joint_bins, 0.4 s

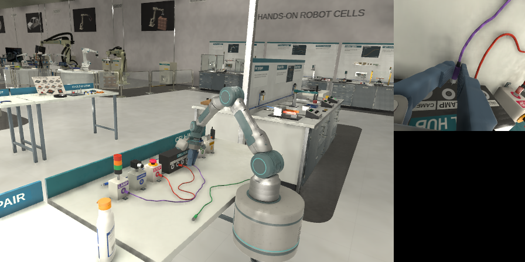R joints 28 37 98 18 49 -31, 550 -205 45, 6 24 -97, 16 96 25, 11. Torso joints 227. Base. Camera -143 1298 736, 38 -88 -27, -91 -41 4

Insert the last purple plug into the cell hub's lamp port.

127 133 118 127 133 131 0 128 128 128 128
